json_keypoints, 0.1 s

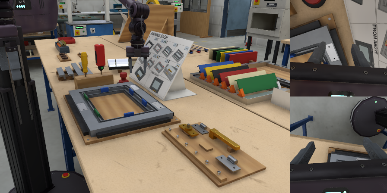R 377 -243 267, 0 0 -100, -96 26 0, 110. L 333 405 107, 0 0 -100, 80 60 0, 58. Base. Camera 1044 -576 452, -52 77 -37, 83 56 0
{"right": {"points": [376.9, -243.1, 387.3, 439.6, -260.2, 267.3, 314.2, -226.0, 267.4]}, "left": {"points": [332.4, 405.0, 226.7, 364.2, 427.8, 106.8, 301.7, 381.2, 106.7]}, "base": [0.0, 0.0, 0.000]}

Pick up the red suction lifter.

{"right": {"points": [376.2, -242.5, 387.7, 438.9, -259.7, 267.7, 313.5, -225.5, 267.7]}, "left": {"points": [281.3, 434.8, 222.8, 314.5, 455.2, 102.8, 247.8, 414.8, 102.8]}, "base": [0.1, -0.1, 0.000]}
